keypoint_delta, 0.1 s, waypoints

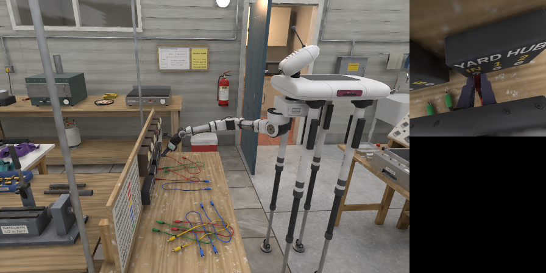R -296 821 1666, -64 77 -5, -4 2 100, 13. Base. Camera 889, 0 37 93, 100 -1 0

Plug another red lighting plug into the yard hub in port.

R492503498495497517497496491 B501500500
